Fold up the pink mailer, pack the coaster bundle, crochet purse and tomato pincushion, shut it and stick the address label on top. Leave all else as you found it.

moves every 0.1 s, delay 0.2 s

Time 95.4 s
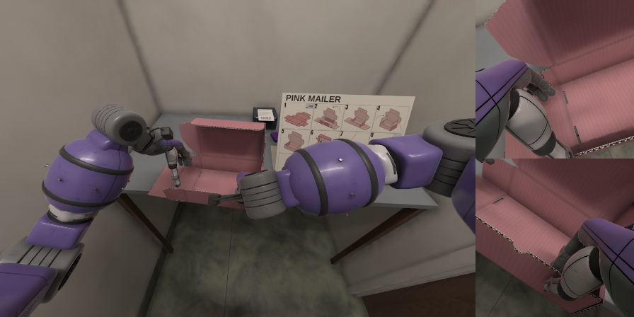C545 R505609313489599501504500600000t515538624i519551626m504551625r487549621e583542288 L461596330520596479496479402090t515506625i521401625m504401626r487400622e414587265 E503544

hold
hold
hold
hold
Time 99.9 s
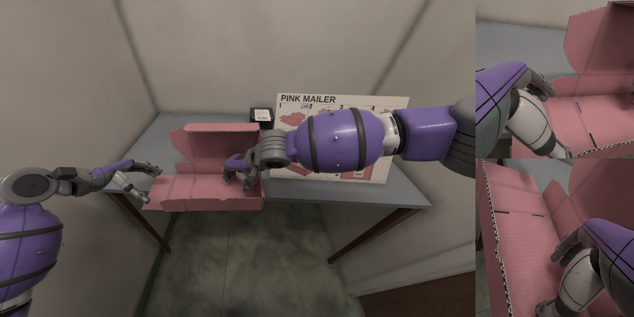C545 R502611329501600499425501566060t515509624i521584626m504584625r487585622e585532288 L440598319568573502505497400090t515506625i521401625m504401626r487400622e411599229 E504544

R500512501 L499504500500500495500
L500502500
R501502500
Ri500501499m499501500
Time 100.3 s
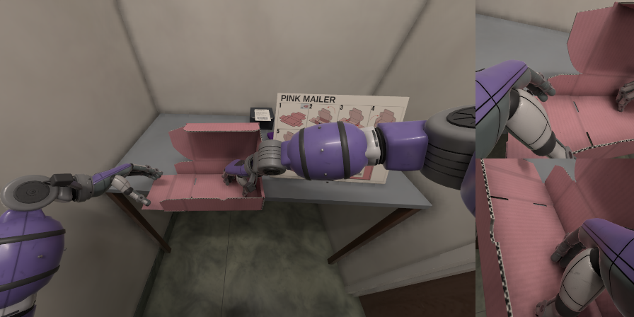C545 R502618331500600500425500566059t515509624i521583626m504584625r487585622e583538289 L439601319574567501505497400090t515506625i521401625m504401626r487400622e414601228 E504544

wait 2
R500504500
R501507500
R501510499
R501513499t500501501i500500501m500502501
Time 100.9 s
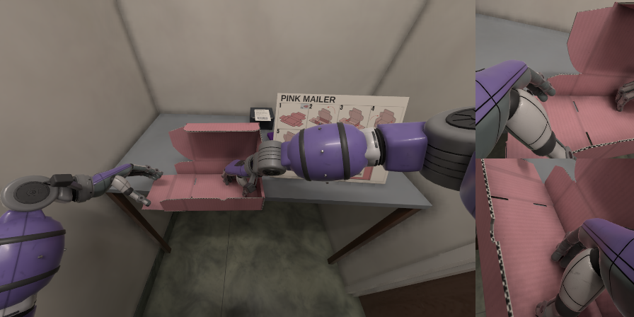C544 R501618331500600500425500566060t515508624i521584625m504583625r487585622e583538289 L440601319574567501505497400090t515506625i521401625m504401626r487400622e414601228 E504544

R502515499t501502501m500503501
R502517499t501503501i500501501
hold
Rt501505500i500503500m500504501
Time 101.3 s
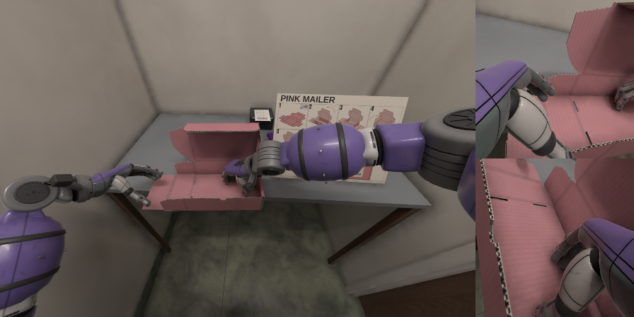C544 R501619332500600500425499566061t514507624i521583625m504583625r487585622e582539290 L439601319574567502505497400090t515506625i521401625m504401626r487400622e414601228 E504544

hold
Rt502506500i500504500
L500501502499499500500
R503519498t502507501i500504501 L503503500494495499500
Ri500505501 L507506498489491499500
Rt502508501m500504502 L509507498487489499500
Rm500504501 L508507498486488499500
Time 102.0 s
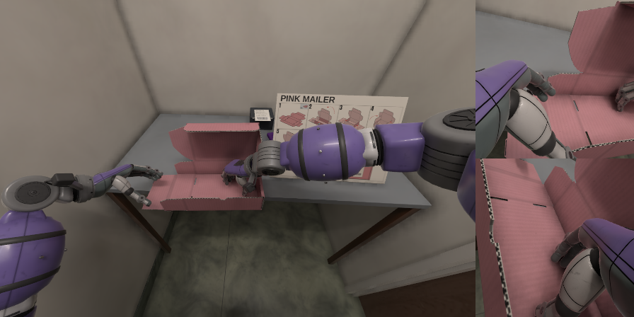C544 R501619332499600501425499566061t514507624i521583625m504584625r487585622e582539290 L440601319575567502508493401090t515506625i521401625m504401626r487400622e414601228 E504544

Ri500505500 L508507498486488499500
Rt502508501 L508508498488489499500e506505502
Rt502508500 L508508499494492500500
Ri500506499 L508508500501494501500
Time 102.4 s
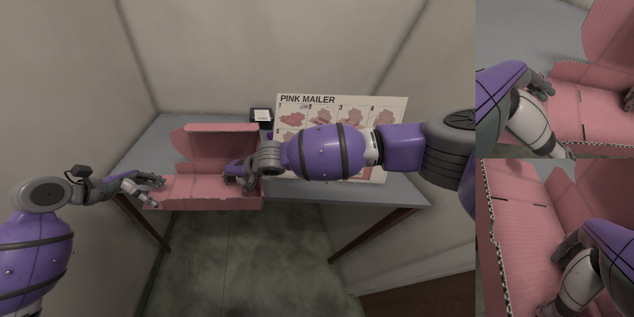C544 R501618332499600501425499566061t514508624i521583626m504584625r487585622e582539290 L444604317575566501525473407090t515506625i521401625m504401626r487400622e415602227 E504544

R502519499t501506500i500500499m500499500 L507509502509497503500
Rt501510500i500496500m500497500 L506509503515499504500
Rt501513499i500492500m500496500 L506510503517500505500
Rt501513499i500494500 L507509506516500505500
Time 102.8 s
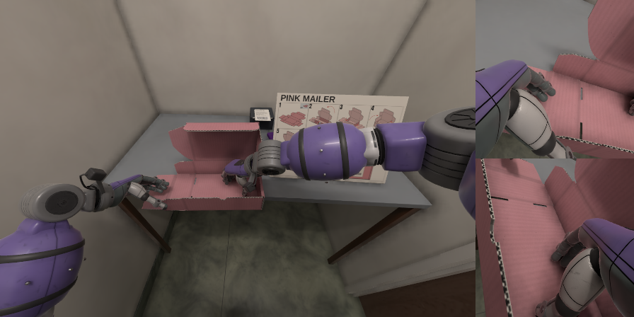C544 R501618332500600500425500566062t514508624i521585625m504585625r487585622e582539290 L447607316574567509534475410090t515506625i521401625m504401626r487400622e420604223 E504544

Rt501512500m500498500 L506506519509498503500
Rt501510500i500496500m500499500 L507503531503496501500
Rt501509500i500497500 L520501529500497500500
Rt501507501i500498501m500500501 L529500521
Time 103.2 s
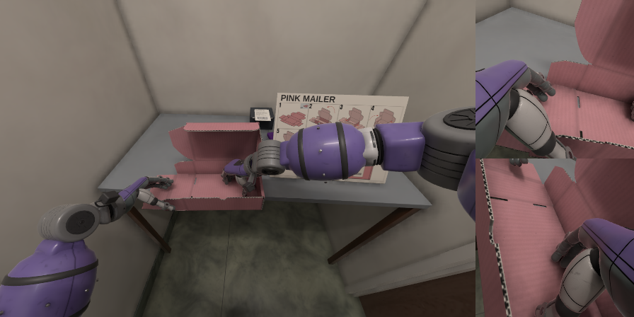C544 R501618332500600501425499566062t514506624i521584625m504583625r487585622e582539290 L450610321569568524536496407090t515506625i521401625m504401626r487400622e427607218 E504544

Rt501507501i500499501 L513501512t503497501
Rt501506501m500501501 L489502506t507496501
Rt501505500 L475501503t505498500
Rt501508500i500498500m501500500 L472501505500501500500t503500500
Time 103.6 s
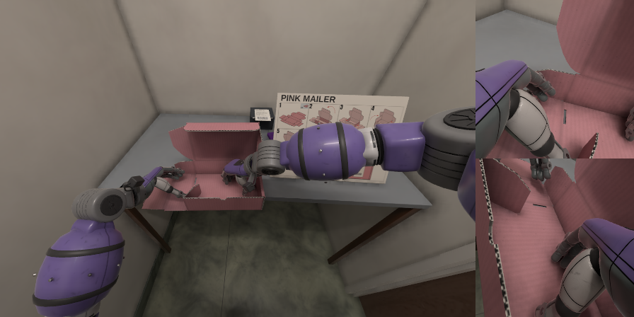C544 R501618332499600500425499566062t514506624i521583625m504583625r487585622e582539289 L457610329569568526538497408090t512506624i521401625m504401626r487400622e431609226 E504544

Rt501509500i500497500 L475502517500507500500t500501500
L478502528500514499500t498502500e475486534
Rt501507500i500498500 L489500523500516499500
Rt501506501m500500501 L500500513500516500500
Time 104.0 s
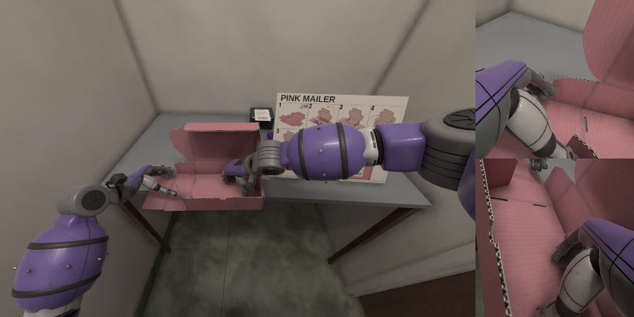C544 R501618332499600501425499566062t514507624i521584625m504583625r487585622e582539290 L446610333570568523534497406089t517505625i521401625m504401626r487400622e423606230 E504544

Rt501505501 L506501507500515501500
Ri500499501m500501501 L507501506500515501500
L507501506499515500500
Rt501506500 L507501504500515500500
